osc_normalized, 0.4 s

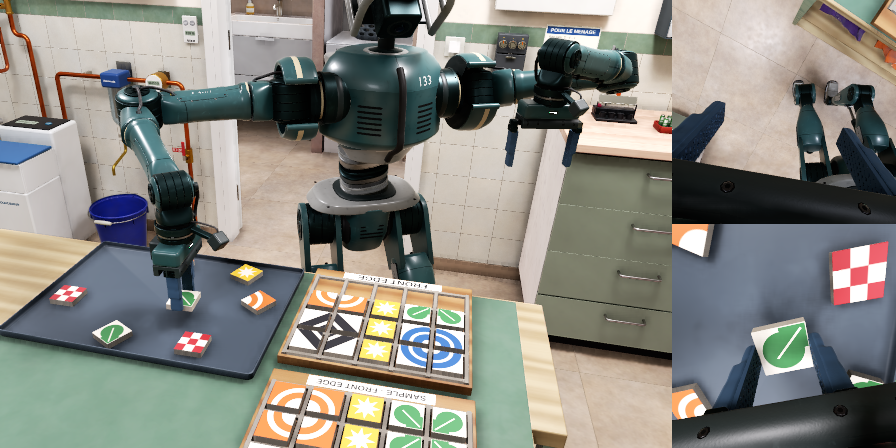R 365 -487 52, 0 -1 -100, 92 -38 0, 47. L 319 241 245, 0 1 -100, -22 -98 0, 110. Base. Camera 1247 -456 640, -85 25 -46, 26 96 3

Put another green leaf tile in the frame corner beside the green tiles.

[0.108, 0.533, 0.059, -0.002, -0.004, -0.466, 0.31, 0.000, 0.000, 0.000, 0.000, 0.000, 0.000, -1.00, 0.000, 0.000, 0.000]
